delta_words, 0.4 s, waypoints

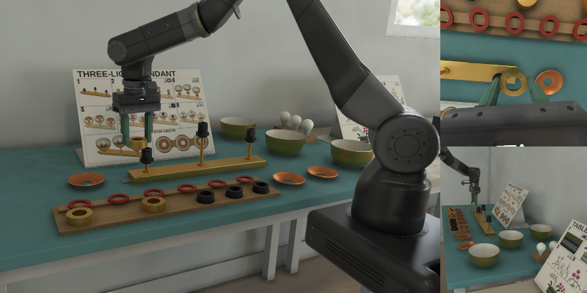R -196 290 987, 0 100 -1, -78 0 -62, 51. Base. Camera 416, 2 29 96, 100 -6 0

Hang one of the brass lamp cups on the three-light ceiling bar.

R right 2 up 4 away 61 tipaway 0 close 4 B500500500
